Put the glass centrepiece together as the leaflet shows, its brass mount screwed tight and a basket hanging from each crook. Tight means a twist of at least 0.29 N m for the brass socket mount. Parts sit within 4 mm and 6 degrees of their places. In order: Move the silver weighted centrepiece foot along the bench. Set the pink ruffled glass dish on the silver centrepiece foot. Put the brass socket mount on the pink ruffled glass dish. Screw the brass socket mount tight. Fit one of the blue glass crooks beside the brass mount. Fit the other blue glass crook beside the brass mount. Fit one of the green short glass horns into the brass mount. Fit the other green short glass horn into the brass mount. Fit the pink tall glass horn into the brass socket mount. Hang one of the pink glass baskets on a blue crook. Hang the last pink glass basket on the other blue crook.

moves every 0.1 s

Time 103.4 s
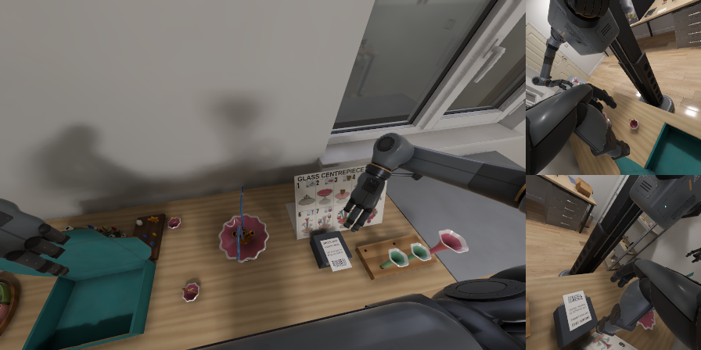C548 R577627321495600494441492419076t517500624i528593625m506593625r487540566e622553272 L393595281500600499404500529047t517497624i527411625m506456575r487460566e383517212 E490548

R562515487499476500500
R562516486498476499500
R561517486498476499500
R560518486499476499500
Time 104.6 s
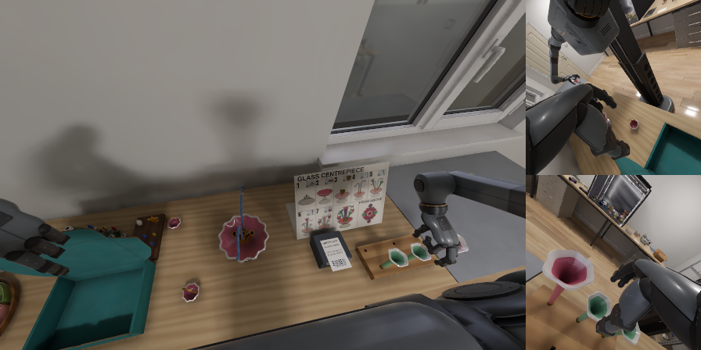C548 R638652307501599487521487403076t517500624i528593625m506593625r487540566e623556269 L393595281500600499404500529047t517497624i527411625m506456575r487460566e383517212 E490548

hold
hold
hold
R500508500500500499500
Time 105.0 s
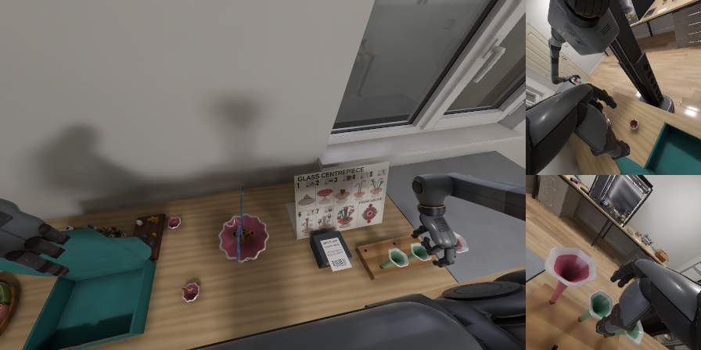C548 R638654307502599488521488403076t517500624i528593625m506593625r487540566e623557270 L393595281500600499404500529047t517497624i527411625m506456575r487460566e383517212 E490548

R500515501499500499500
R500518501
R500519501
R500518500
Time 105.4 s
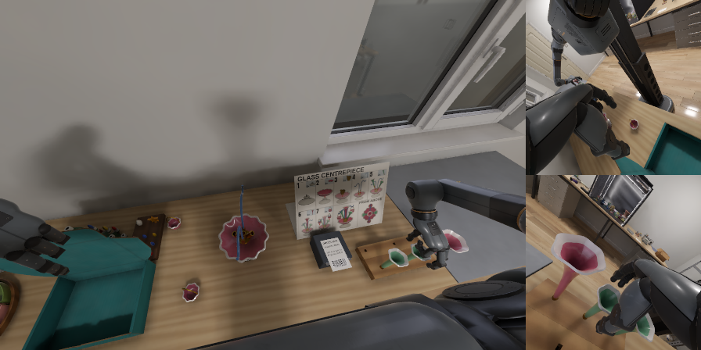C548 R638662307502599487521486403076t517500624i528593625m506593625r487540566e621563271 L393595281500600499404500529047t517497624i527411625m506456575r487460566e383516212 E490548

R500514500
R500508500
hold
hold
Rt500502500i500498500m500497500
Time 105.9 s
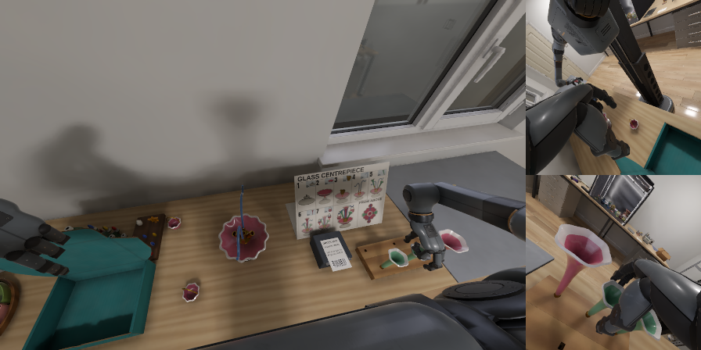C548 R638665307503599487521487403076t517500624i528593625m506593625r487540566e621566272 L393595281500600499404500529047t517497624i527411625m506456575r487460566e383517212 E490548

Rt500505500i500496500m500495500
hold
Rt500505500i500496500m500495500
Rt500504500i500496500m500495500
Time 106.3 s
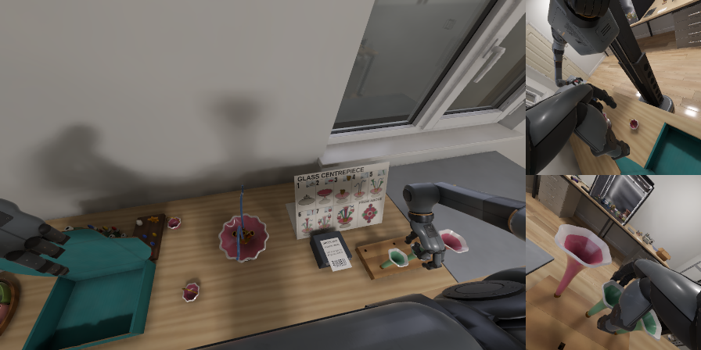C548 R638665307503599487521487403065t517505624i527588625m506587625r487540566e621566272 L393595281500600499404500529047t517497624i527411625m506456575r487460566e383517212 E490548

Rt500504500i500496500m500495500
Rt500504500i500496500m500495500
Rt500504500i500496500m500495500
Rt500504500i500496500m500495500
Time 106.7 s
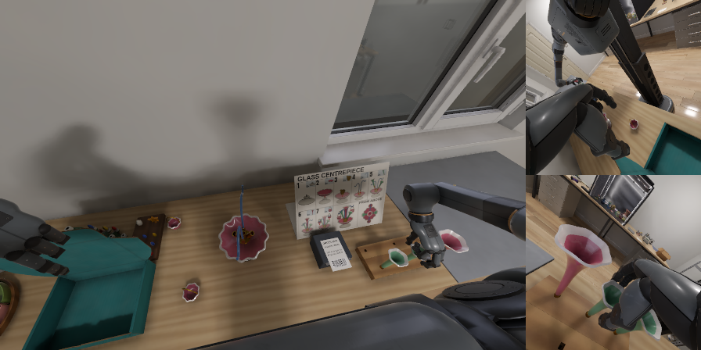C548 R638665307503599487521487403055t517510624i527583625m506581625r487540566e621566272 L393595281500600499404500529047t517497624i527411625m506456575r487460566e383517212 E490548

Rt500504500i500495500m500495500
Rt500504500i500495500m500495500
Rt500504500i500495500m500495500
Rt500504500i500495500m500495500
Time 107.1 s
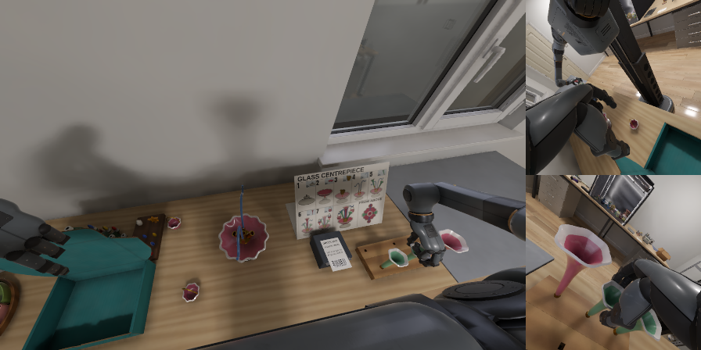C548 R638665307503599487521487403045t517514624i526578625m506575625r487540566e621566272 L393595281500600499404500529047t517497624i527411625m506456575r487460566e383517212 E490548

Rt500504500i499495500m500495500
Rt500504500i499494500m500495500
Rt500499500i500499500m500495500
Rt500504499i500498499m500498499
Rt501513498i500494499m500496498r500500498
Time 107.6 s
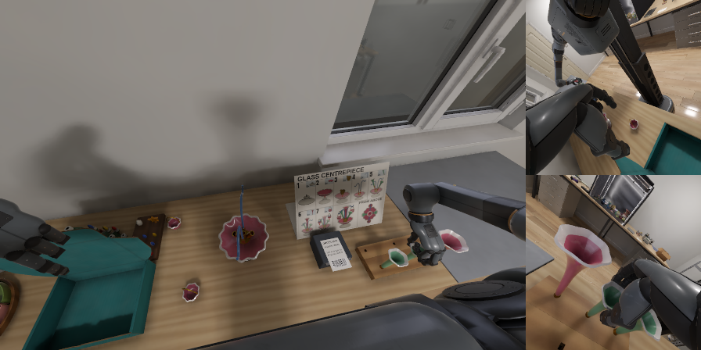C548 R638665307503599487521487403040t517516623i526574625m506571625r487540566e621566272 L393595281500600499404500529047t517497624i527411625m506456575r487460566e383517212 E490548

Rt501521496i499491498m500493497r500500497
Rt501519497i499490498m500491497
R499498500t501517497i499489498m500490497r500500497
R499488500r500500497
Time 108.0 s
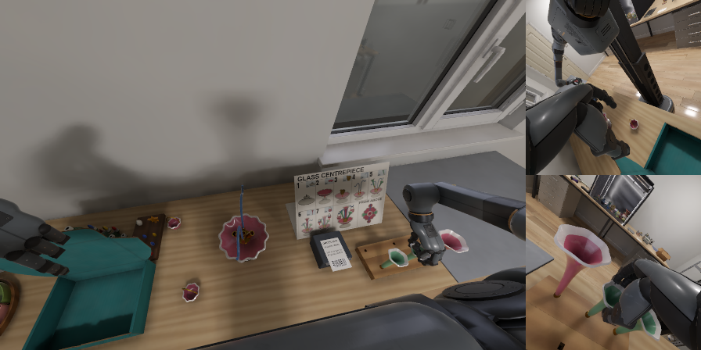C548 R638664307503599487521486403035t517520622i526573624m506571624r487540563e621566272 L393595281500600499404500529047t517497624i527411625m506456575r487460566e383517212 E490548

R500478499
R500475499m500490497r500500497
R500477500
R500485500
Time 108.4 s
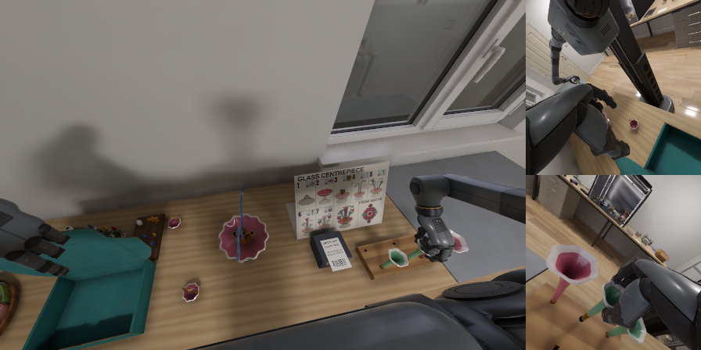C548 R638654307503599487521487403035t517520622i526573624m506570625r487540559e622558270 L393595281500600499404500529047t517497624i527411625m506456575r487460566e383517212 E490548

Rr500501498
hold
hold
Rr500501499
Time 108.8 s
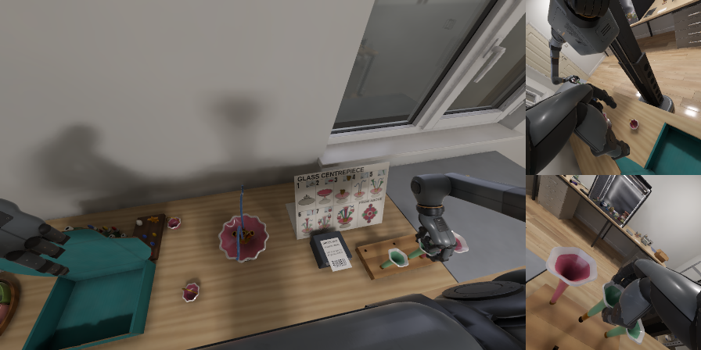C548 R638654307503599487521487403035t517520622i526573624m506570625r487541558e622557270 L393595281500600499404500529047t517497624i527411625m506456575r487460566e383517212 E490548

R499498499
R499488498500501500500
R499476496
R498462489499504500500
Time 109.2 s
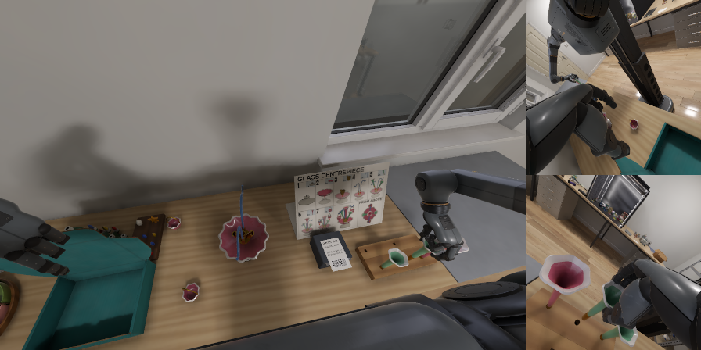C548 R638646305503599487519487403035t517520622i526573624m506570625r487542557e623553269 L393595281500600499404500529047t517497624i527411625m506456575r487460566e383516212 E490548

R495452481498507500500
R488451474496510501500
R479453470495513502500
R467460471495516502500
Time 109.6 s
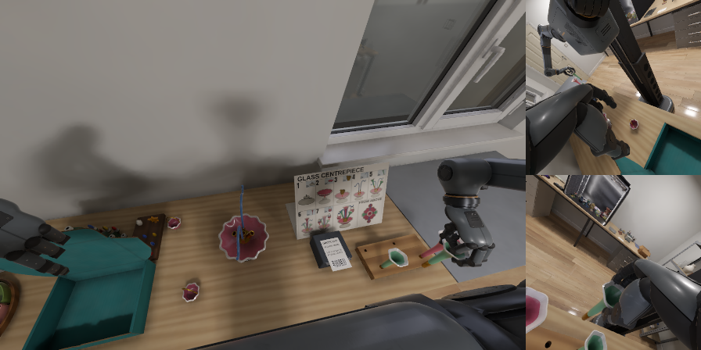C548 R631626295499598482504482402035t517520622i526573624m506570625r487542557e621532264 L393595281500600499404500529047t517497624i527411625m506456575r487460566e383517212 E490548

R457467475494517503500
R449474482494517504500
R444480487494517504500
R440484492494517504500
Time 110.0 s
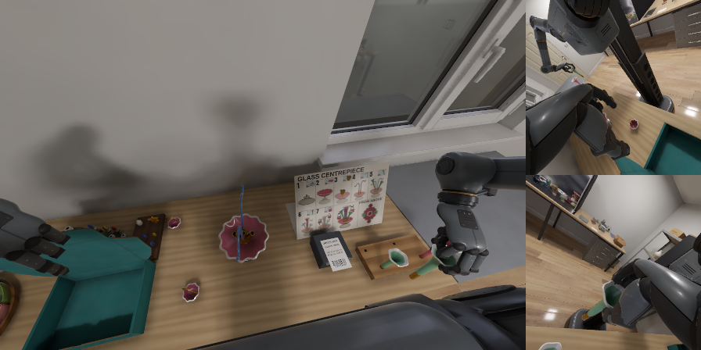C548 R608616287490596475480474405035t517520622i526573624m506570625r487542557e616518261 L393595281500600499404500529047t517497624i527411625m506456575r487460566e383517212 E490548

R440488497495516504500
R439490501496515504500
R438492504496515504500
R438494507496514504500
